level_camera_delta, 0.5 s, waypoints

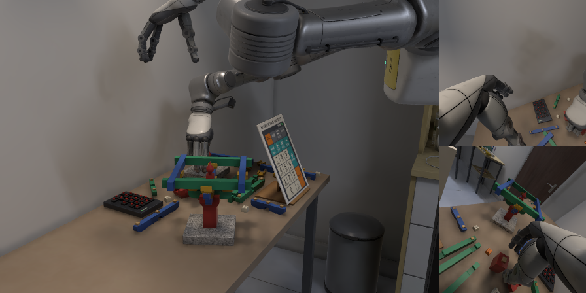R -48 405 1157, 0 100 1, -17 1 -99, 47, tips 13 19 134, 25 83 135, 7 82 135, -11 43 71. L -115 87 1026, 0 100 0, 97 0 -26, 104, tips 9 10 133, 25 -112 135, 6 -113 135, -11 -113 131. Base. Camera 1288, 0 29 96, 100 0 0

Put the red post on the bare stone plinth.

R501514490499489500501t500500499i500500500m500500500r500500500 L500500500500500500500 B500500500
